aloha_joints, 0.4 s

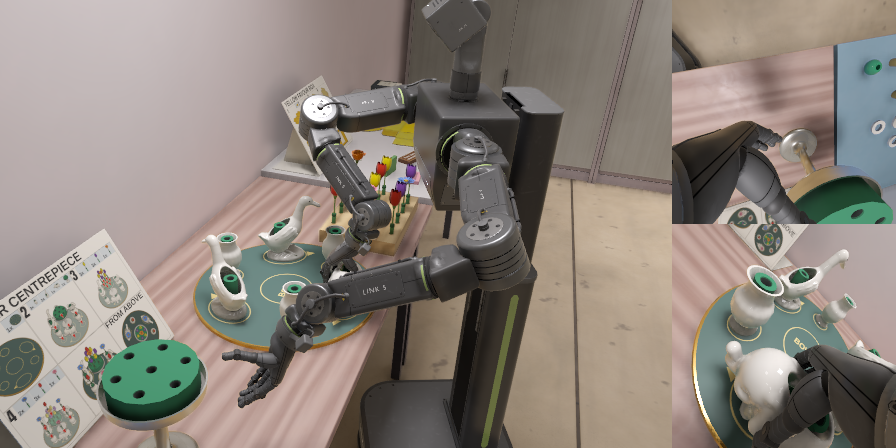R joints 89 -10 -123 111 62 -81 148, 309 80 44, -21 6 -98, 92 -32 -22, 75, tips 13 -6 104, 17 83 105, 3 80 106, -10 79 102, -23 74 92. L joints 89 86 -115 100 51 -31 -130, 530 511 140, 96 17 -21, 20 4 98, 81, tips 13 16 100, 17 -93 103, 3 -96 102, -10 -96 98, -23 -93 82. Torso joints 755. Base. Camera 423 1286 864, -7 -88 -48, -100 6 3
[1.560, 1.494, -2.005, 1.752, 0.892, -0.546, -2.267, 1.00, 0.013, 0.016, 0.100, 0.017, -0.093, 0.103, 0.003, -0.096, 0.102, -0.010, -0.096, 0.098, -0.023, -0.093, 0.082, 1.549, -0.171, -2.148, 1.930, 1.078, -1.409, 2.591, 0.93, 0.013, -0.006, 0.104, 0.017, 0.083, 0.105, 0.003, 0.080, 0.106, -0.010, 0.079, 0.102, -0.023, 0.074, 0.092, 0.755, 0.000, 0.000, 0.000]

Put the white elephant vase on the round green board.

[1.561, 1.470, -2.004, 1.724, 0.912, -0.544, -2.278, 1.00, 0.013, 0.015, 0.101, 0.018, -0.092, 0.103, 0.003, -0.094, 0.103, -0.010, -0.095, 0.099, -0.024, -0.090, 0.084, 1.541, -0.170, -2.157, 1.925, 1.067, -1.405, 2.593, 0.74, 0.011, 0.032, 0.104, 0.016, 0.060, 0.106, 0.005, 0.061, 0.103, -0.010, 0.072, 0.103, -0.023, 0.072, 0.093, 0.755, 0.000, 0.000, 0.000]
